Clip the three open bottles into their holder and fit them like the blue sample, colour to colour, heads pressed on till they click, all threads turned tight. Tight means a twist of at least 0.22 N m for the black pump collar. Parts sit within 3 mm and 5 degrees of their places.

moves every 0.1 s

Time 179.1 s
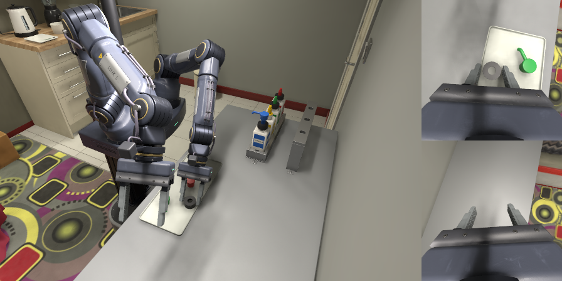C538 R464617329491579439401500514072e421544421 L482677388483579441404500528049e498585486

L499500501500500500460
L499500501500500500460
L500501501500500500490
L500501501500500500490
L500499501500500500490
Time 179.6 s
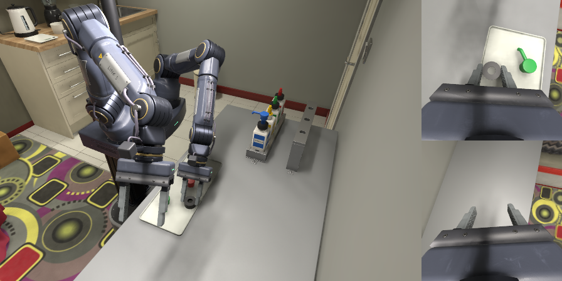C538 R464617329491579439401500514072e421544421 L482677388483579441404500528040e498585486

L499491501
L500480502
L504469507499498500500
L510461513499496500500
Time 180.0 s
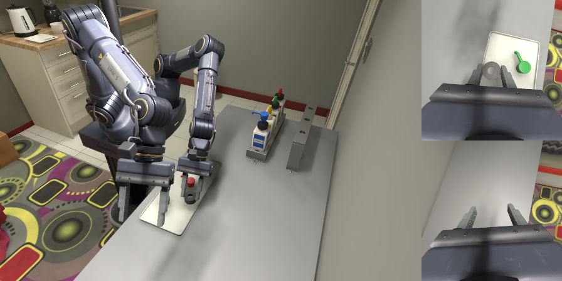C538 R464617329491579439401500514072e421544421 L483669389484579441404500526040e498579489

L518460521500493500500
L525463527501491500500
L529470532500490500500
L532474535500488500500
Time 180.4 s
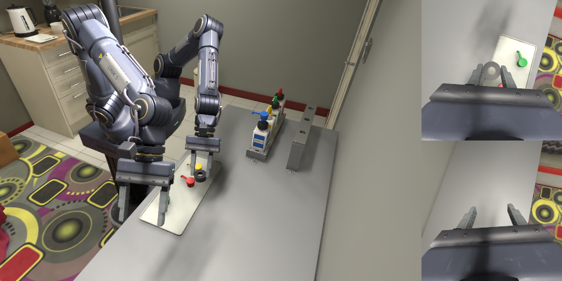C538 R464617329491579439401500514072e421544421 L493652400491579439401500514040e497565502

L532477536500488500500
L533479536500488500500
L534481537500487500500
L534480538500487500500
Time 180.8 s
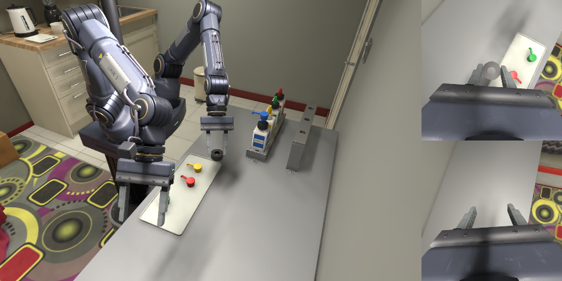C538 R464617329491579439401500514072e421544421 L507643415503579438400500495040e495555517

L534480538501487499500
L534480538501487500500
L534480538500487500500
L533481537500488500500
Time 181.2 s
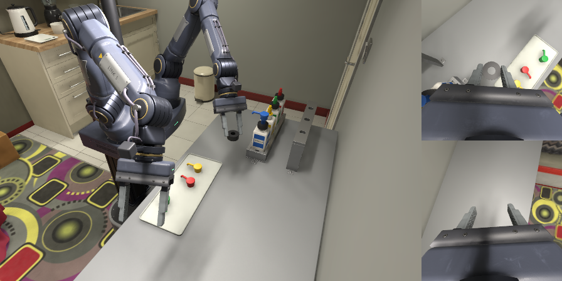C538 R464617329491579439401500514072e421544421 L522634431515579440403500476040e491548530

L534479538500488500500
L533481538500488500500
L533480538500487500500
L533480537500487500500
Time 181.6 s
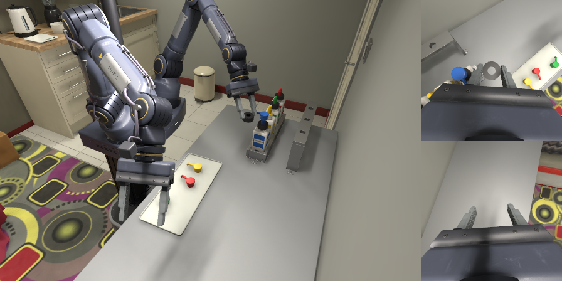C538 R464617329491578439401500514072e421544421 L536625447525579444409499458040e487544542

L534480538500487499500
L534483538500487499500
L535486540500487500500
L534493540500487500500
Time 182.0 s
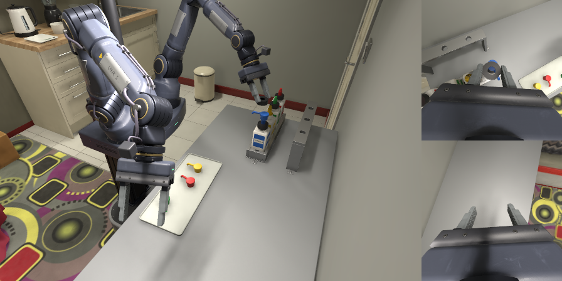C538 R464617329491578439401500514072e421544421 L551617464536579450419500442040e483542549

L531507536500488500500
L524520528500491500500
L514524516500495500500
L505521507
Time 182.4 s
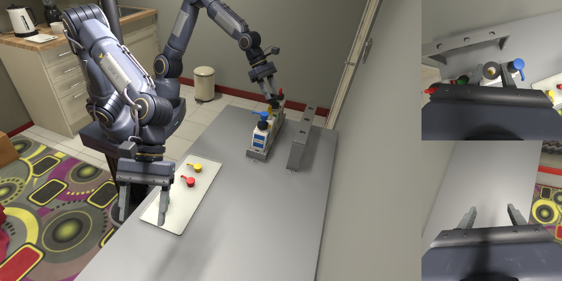C538 R464617329491578439401500514072e421544421 L562623476542579455427499431040e486544550

L500513503501499499500
hold
hold
hold
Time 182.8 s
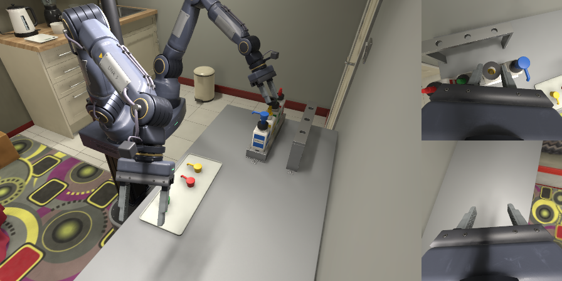C538 R464617329491578439401500514072e421544421 L562626476543579456428501431040e486544549

L499504500
L499508500
L499509500
L498509500
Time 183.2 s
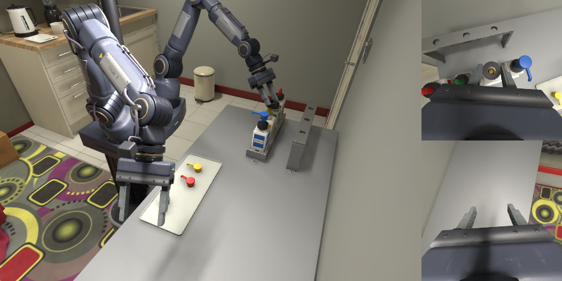C538 R464617329491578439401500514072e421544421 L562629476543579456428500431040e487544549

L498512500
L499516501
L500520501
L499520501
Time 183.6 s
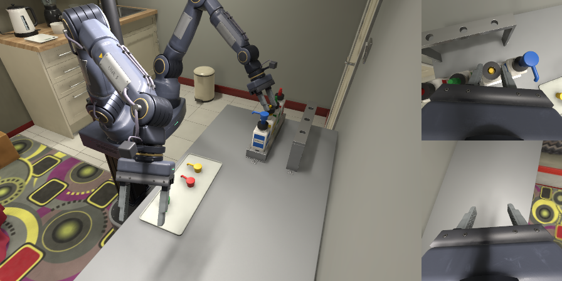C538 R464617329491578439401500514072e421544421 L562636476543579456428500431040e490546547

L499512501
L498508502500500501500
hold
hold
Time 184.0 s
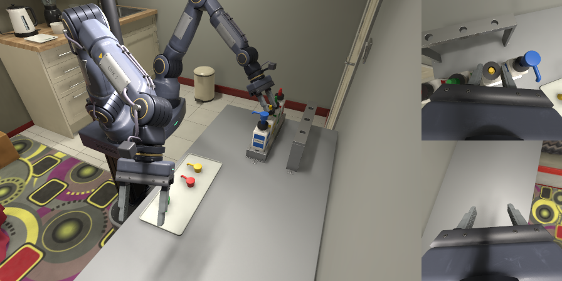C538 R464617329491578439401500514072e421544421 L562636475544578455428501431040e490546546

L498502502
L498495502
L499485501500500502500
L500477501
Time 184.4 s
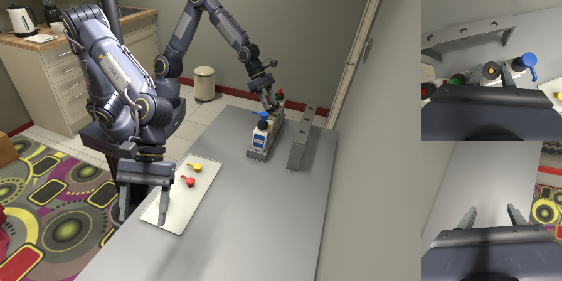C538 R464617329491578439401500514072e421544421 L562632476542579455428499431040e489545548

L499479501
L499486500
L500492501500499500500
hold
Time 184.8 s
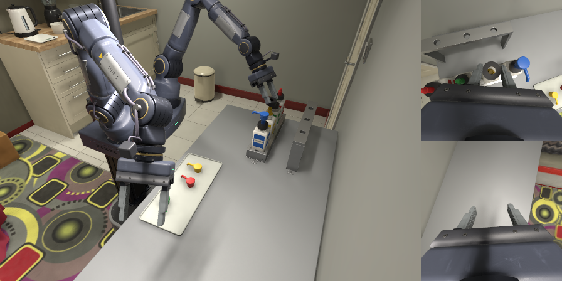C538 R464617329491578439401500514072e421544421 L562627476542579456428499430040e487544549

L499500501
hold
L499502500
L499507501499500499500
L499512501498500499500
L499515501
